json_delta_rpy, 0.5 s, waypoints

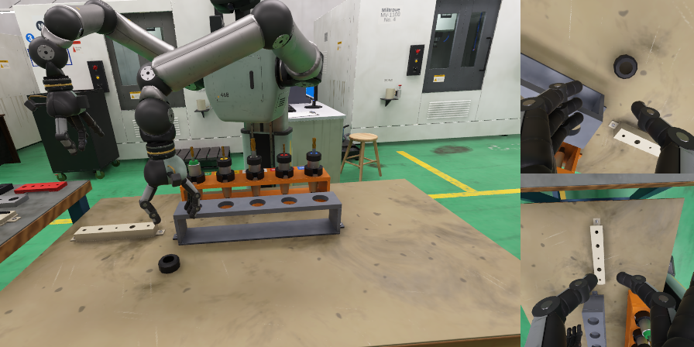R 598 -258 267, 0 1 -100, -87 -49 -1, 23, tips 0 -21 145, 23 103 129, 0 20 147, -23 103 129. L 609 55 127, -2 -1 -100, 79 -61 -1, 62, tips 0 40 145, 23 -39 147, 0 -39 146, -23 -38 146. Base. Camera 1060 501 450, -85 -39 -36, -40 91 -5

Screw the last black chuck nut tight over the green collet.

{"right": {"position": {"x": -0.3, "y": 0.2, "z": 0.2}, "rotation": {"roll": -0.1, "pitch": 0.0, "yaw": 0.0}, "thumb": {"thumb_x": 0.0, "thumb_y": -0.2, "thumb_z": -0.1}, "index": {"index_x": 0.0, "index_y": -0.3, "index_z": 0.3}, "middle": {"middle_x": 0.0, "middle_y": 0.1, "middle_z": -0.1}, "ring": {"ring_x": 0.0, "ring_y": 0.0, "ring_z": 0.2}}, "left": {"position": {"x": 43.3, "y": 4.9, "z": -48.4}, "rotation": {"roll": 0.1, "pitch": -0.6, "yaw": 15.3}, "thumb": {"thumb_x": 0.0, "thumb_y": 0.3, "thumb_z": 0.0}, "index": {"index_x": 0.0, "index_y": 0.1, "index_z": 0.1}, "middle": {"middle_x": 0.0, "middle_y": -0.4, "middle_z": 0.4}, "ring": {"ring_x": 0.0, "ring_y": -0.3, "ring_z": 0.0}}, "base": {"forward": -0.2, "left": 0.1, "turn_left": 0.0}}
